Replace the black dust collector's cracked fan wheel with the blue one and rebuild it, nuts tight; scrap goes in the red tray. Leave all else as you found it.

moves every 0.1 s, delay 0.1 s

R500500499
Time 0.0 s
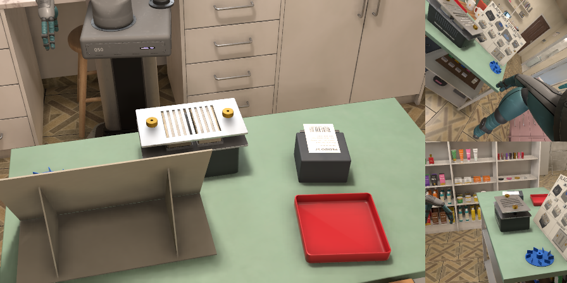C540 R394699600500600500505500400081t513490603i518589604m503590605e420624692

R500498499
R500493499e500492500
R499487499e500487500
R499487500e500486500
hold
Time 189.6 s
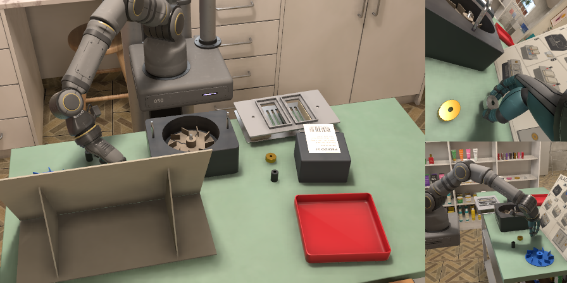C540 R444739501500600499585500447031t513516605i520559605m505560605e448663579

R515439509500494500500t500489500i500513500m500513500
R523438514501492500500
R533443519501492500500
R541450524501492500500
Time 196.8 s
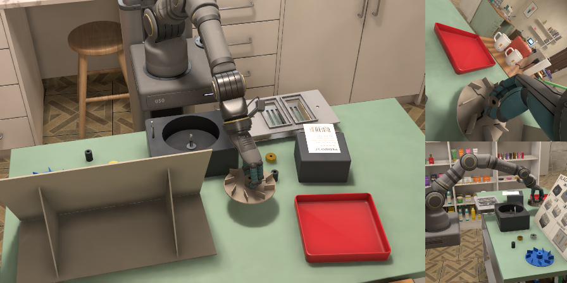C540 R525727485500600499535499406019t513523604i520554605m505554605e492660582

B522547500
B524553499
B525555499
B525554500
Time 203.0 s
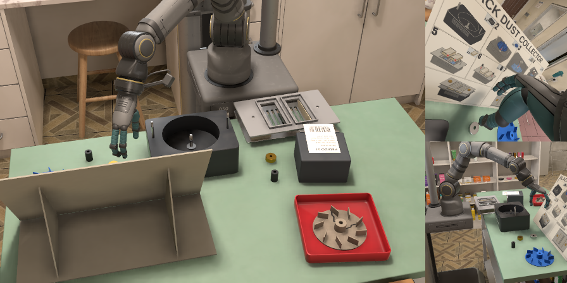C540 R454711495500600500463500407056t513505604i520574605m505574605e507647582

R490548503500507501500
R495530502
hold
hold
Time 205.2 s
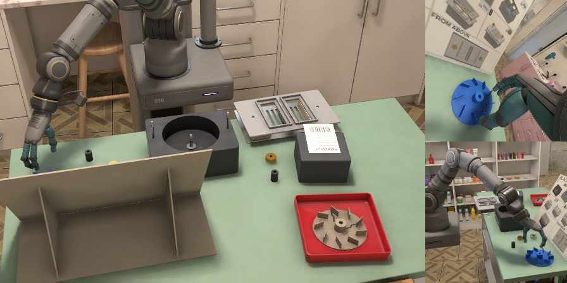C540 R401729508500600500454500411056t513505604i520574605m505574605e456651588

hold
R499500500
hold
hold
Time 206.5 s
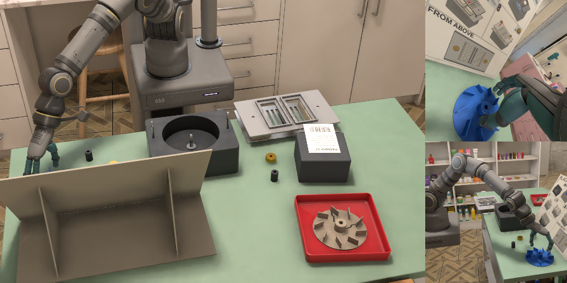C540 R403735501500600500454500411056t513505604i520574605m505574605e456656582

hold
hold
hold
R498509501t500507500i500494500m500494500
R495516502t500513500i500488500m500489500
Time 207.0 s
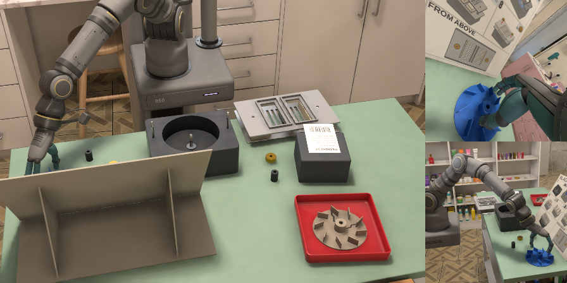C540 R403736501500600500454500411056t513505604i520574605m505574605e456657582

R495519502t500513500i500487500m500488500
R497517501t500511500i500488500m500488500
R499511500t500510500i500489500m500489500
R500507500t500508500i500495500m500495500
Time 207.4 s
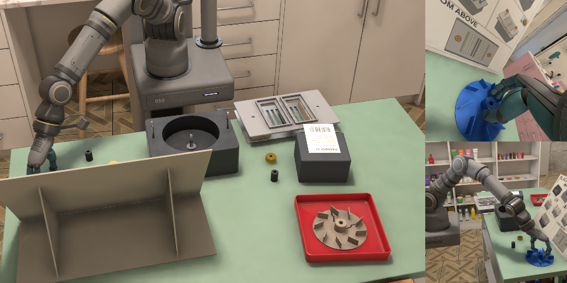C540 R402741501500600500454500411031t513517604i520560605m505561605e454658581

Rt500502500i500496500m500495500
Rt500502499i499498499m500498499
Rt501509497i499494498m500494498
Rt501517494i498491497m500492496
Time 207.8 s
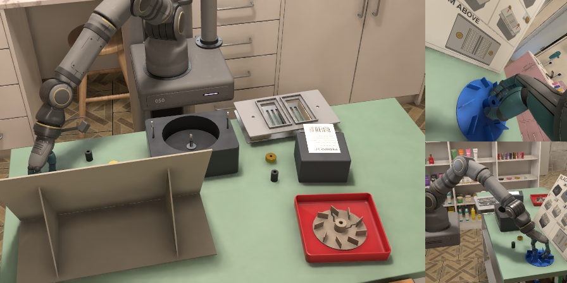C540 R402743501500600500454500411022t513521605i520555605m505556606e453659581

Rt502519494m500491497
Ri498490497
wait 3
R500497500
R502492500500499500500
R511476503500492500500
R524459507500483500500
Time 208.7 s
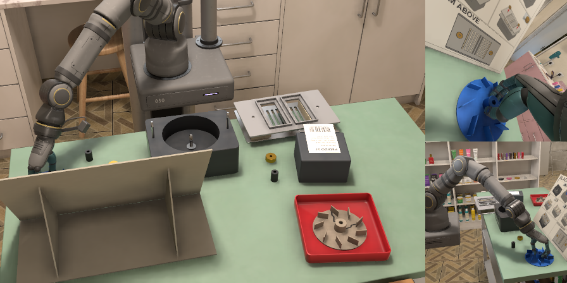C540 R402742501500600500455500411019t513523604i520554605m506554605e453659581

R537449512500476500500
R547447515500472500500
R553450517500471500500
R557453518500470500500
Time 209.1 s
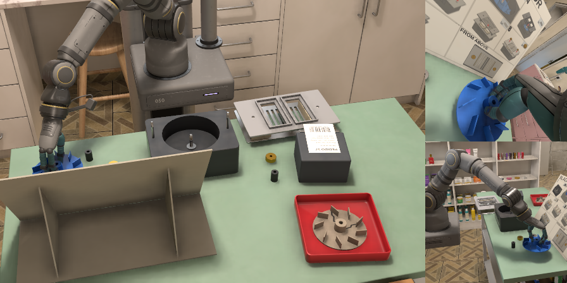C540 R410731503500600500471500404019t513523604i520554605m506554605e455650590

R560456518501470500500
R562458519501470499500
R564461519501470499500
R565464520501470499500
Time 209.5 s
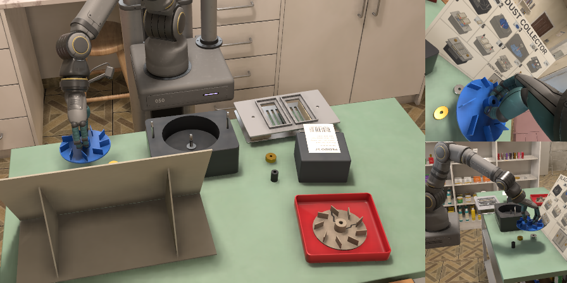C540 R430715509499600500506500400019t513523604i520554605m506554605e459642602

R566467521500470500500
R568470521500470500500
R569475521500470499500
R571480522501470499500
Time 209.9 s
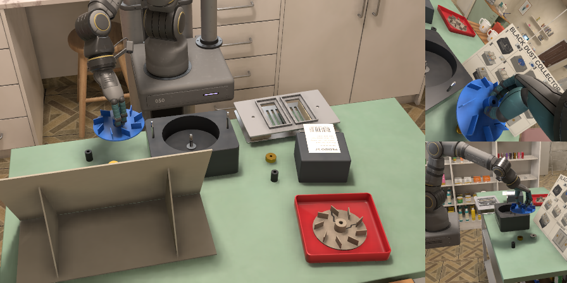C540 R450704516499600499538500407019t513523604i520554605m506554605e463639611

R572488522501470499500
R571498522501471500500
R566515520501471500500
R558531518500471500500
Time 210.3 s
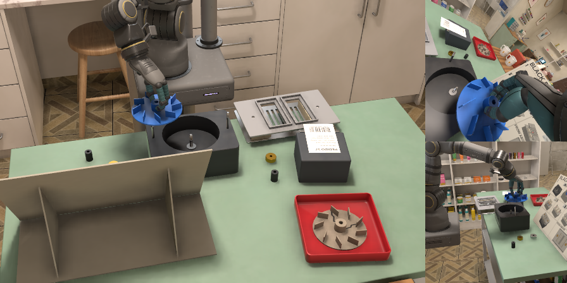C540 R473699522500600500565500424019t513523604i520554605m506554605e467637616

R542545513501472499500
R527551508500475499500t501518494i499491498m499491496
R513544504500483499500
R506532502
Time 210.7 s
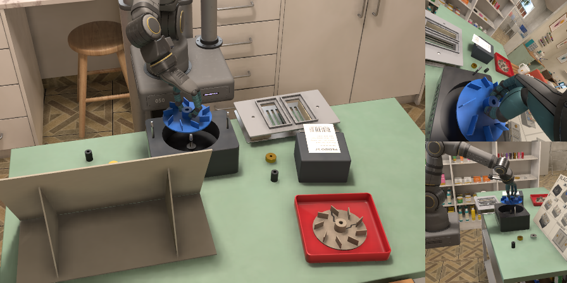C540 R488711527499600500585500448019t513523604i520554605m505554605e467638612

R502519501500496500500
R500511500
hold
hold
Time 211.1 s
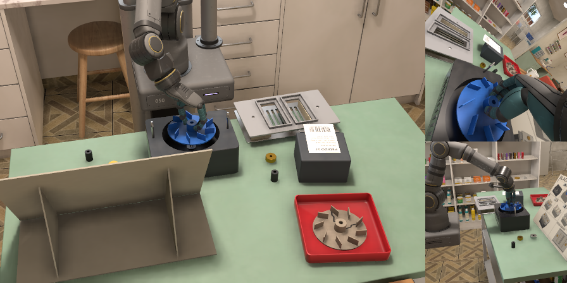C540 R490719527500600500589500455019t513523604i520554605m505554605e467639607

R500501500
hold
hold
hold
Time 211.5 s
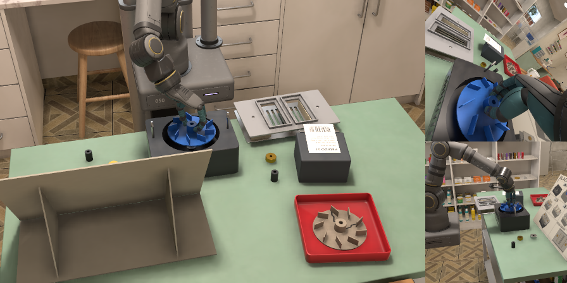C540 R490720527500600500589500455019t513523604i520554605m505554605e467639607

R498503499501500498500
R497506498501500496500
R497507498502500496500
R498506499
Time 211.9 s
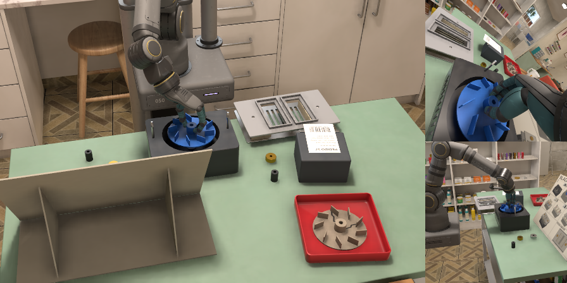C540 R490721527502600501589498455019t513523604i520554605m505554605e466640606

R499506500
R499508500
R499513500t500518495
R499517500
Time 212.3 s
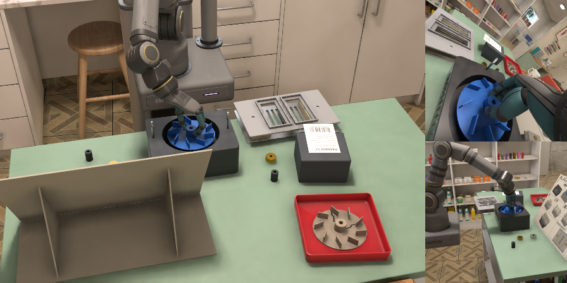C540 R489724527504600502589498455019t513523604i520554605m505554605e466640604

R500520500
R500521500
R500518500
R500512499
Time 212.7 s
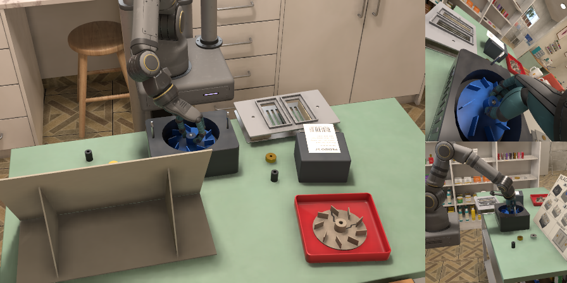C540 R489729527504600502589498455019t512523604i520554605m505554605e465642602

hold
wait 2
Rt501514496i499493498m500494498
R499499500t500505499i500498499m500498499
R499493500t500499500i500501500m500501500
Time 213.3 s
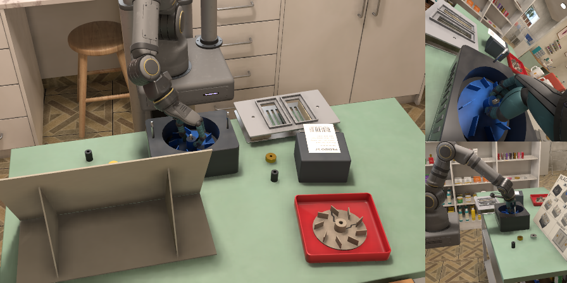C540 R489732527504600502589498455019t512523604i520554605m505554605e465642600

R499485500t500499500i500501500m500501500
R500472500t500498500i500502500m500502500
R500462499t500498500i500502500m500502500
R496450497500501500500t500495500i500507500m500506500
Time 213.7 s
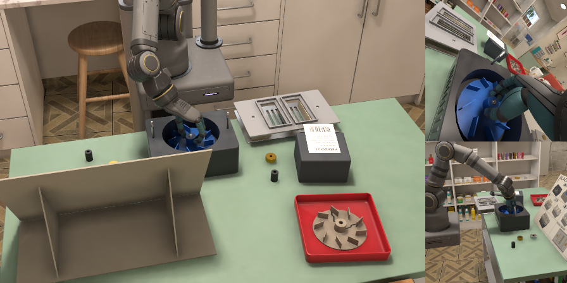C540 R489728527503600502589498455023t512520604i520556605m505556605e465641602

R490443494500502500500t500490500i500512500m500511500
R478446487500503501500t501486500i500516500m500515500
R465455480t501486500i499515500m500515500
R452475473500503501500
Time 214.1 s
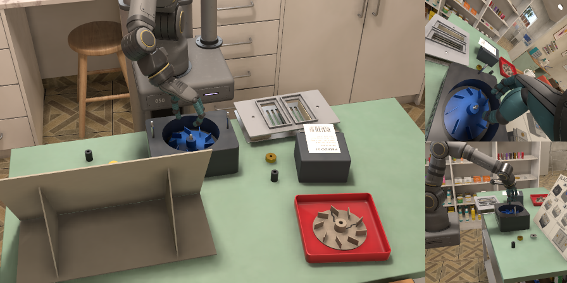C540 R488714526503600501589497454037t512514605i521564606m505564605e466639608

R445493469500503501500m501505500
R443511467
R444523467499503501500t500499500
R446532468499503501500
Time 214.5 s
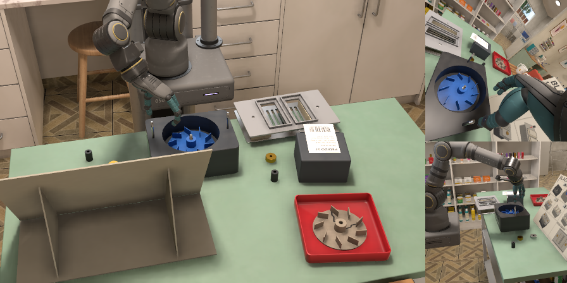C540 R473706518502600501587498451061t513503605i520576606m505576605e462642601

R448538470499503501500
R452544472499503502500
R456548475
R464551480499503501500
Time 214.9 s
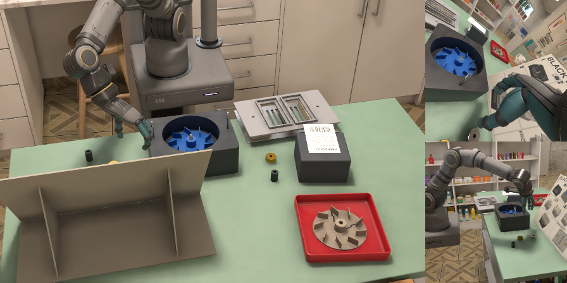C540 R454718507501600501586499449062t513502605i520576606m506576605e455651589

R473550485
R484541491499502501500
R492529495
R497517498
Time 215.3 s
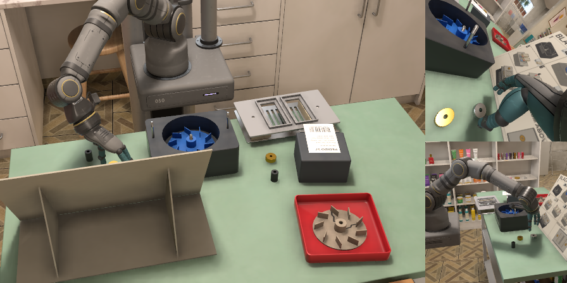C540 R444733502501600500585500447062t513502605i520576606m506576605e449661581

R499510499
R500505500
hold
hold
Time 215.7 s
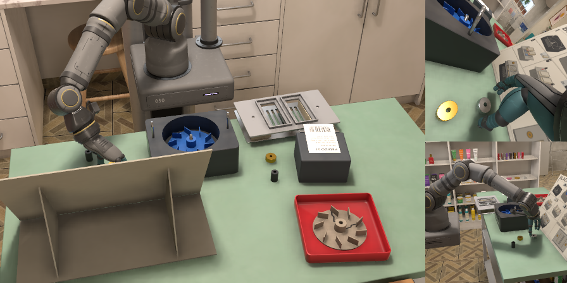C540 R443738501500600500584500446062t513502605i520576606m506576605e448662580

hold
R500508501t500503500i500498500m500497500
R500515502t500508500i500493500m500492500
R500518502t500512500i500489500m500488500
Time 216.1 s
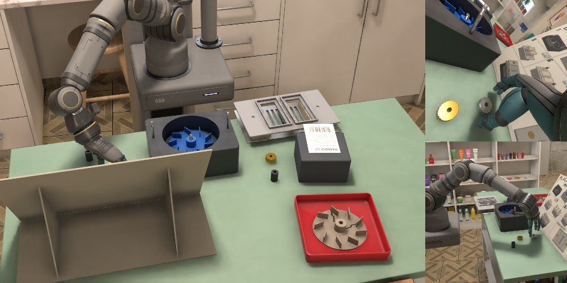C540 R444739501500600500584500446060t513503605i520576606m506575605e448662580

R500515501t500512500i500489500m500488500
R500509500t500511500i500489500m500488500
R500506500t500510500i500489500m500495500
Rt500508500i500494500m500495500
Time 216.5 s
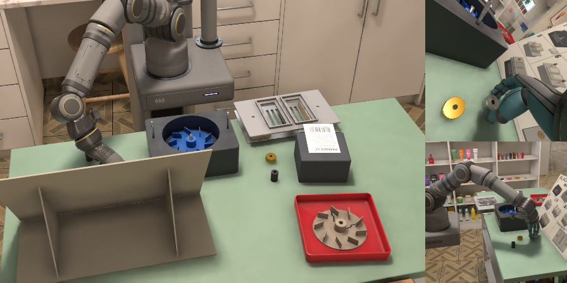C540 R444744502500600500584500446032t513517605i520562606m506561606e447664579

Rt499500500i500495500m500496500
Rt500505499i500496499m500495499
Rt501513496i499493498m499493497
Rt502518495i499493498m499493497
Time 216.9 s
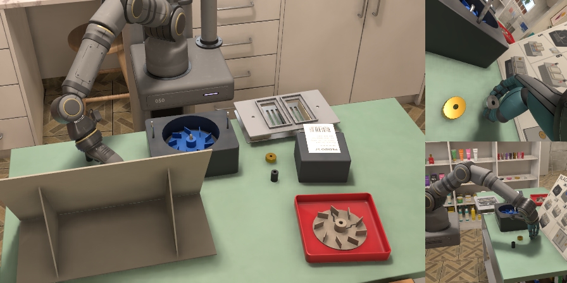C540 R444744502500600500584500446028t512518605i520558606m506558606e447664579

Rt502514497i499495499m500495498
Rt501515496i499492498m500492498
hold
hold
R500497500
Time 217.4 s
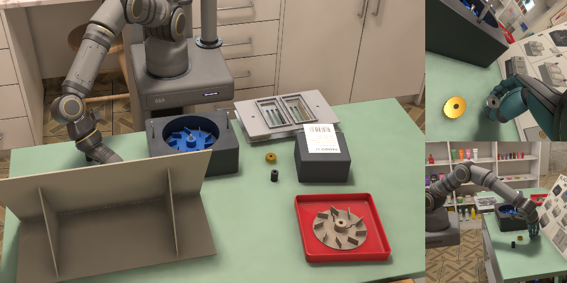C540 R443744502500600500584500446025t513520604i520557605m505558605e447664579

R501491500500498500500e504499499
R502473501500486500500e504501498
R505454502500472500500
R510440506500461500500
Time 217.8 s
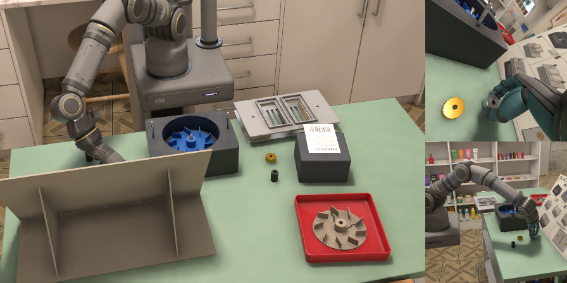C540 R444742502500600500586500449025t513519604i520557605m505558605e448664579

R517435510501456500500t501517496i499491498m500491497
R526438516501454500500t502519495i499490498m500490497
R534443522501453500500t502521494i499489497m500489496
R543454527501453500500
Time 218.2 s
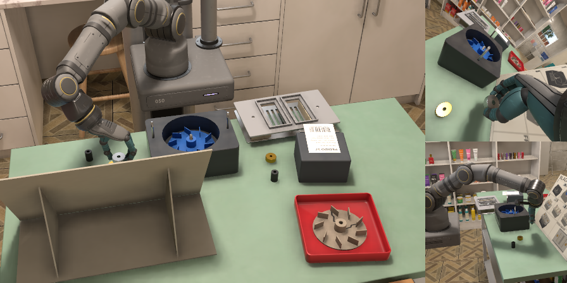C540 R448723504500600499600500491025t513519604i520557605m505557605e449666576

R550463531501453500500
R556475533501453500500
R560486535501453500500
R561498536501453500500
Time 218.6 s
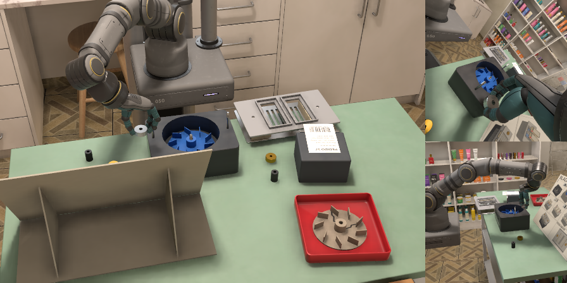C540 R461711512500600499594500535025t513519604i520556605m506557605e456664576

R560508536501453500500
R553519532501455500500
R543526526500460500500
R528527517500472500500
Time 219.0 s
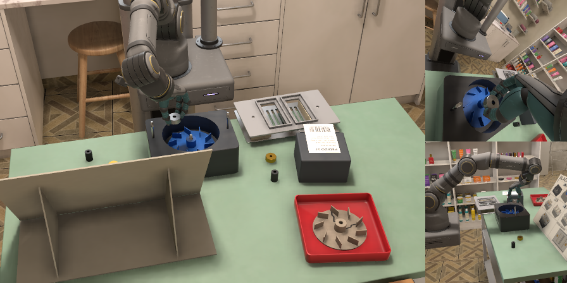C540 R480710522500600500564500577025t513519604i520556605m506557605e466659578

R514522509
R505515503
R501510501
R500506500
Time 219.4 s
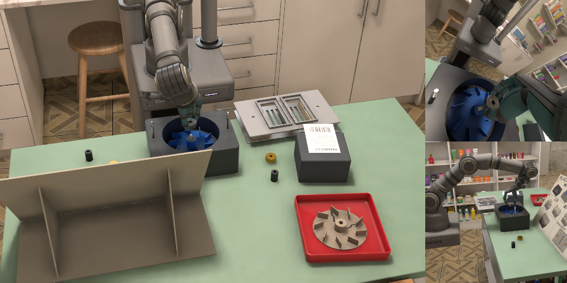C540 R489719528500600500538500592025t513519604i520556605m506557605e470659578

hold
hold
hold
hold
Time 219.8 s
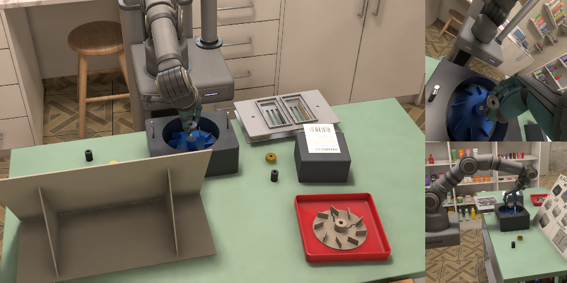C540 R489720528500600500538500592025t513519604i520556605m506557605e470659578

R499504499
R499508499
R499511499
R499510499
R499509500
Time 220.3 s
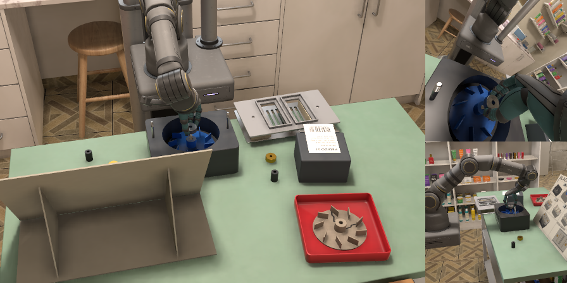C540 R489722528500600500538500592025t513519604i520556605m506557605e469660578

R499508500
R499508500
R499507500
R499506500t503518495i499492498m499491497
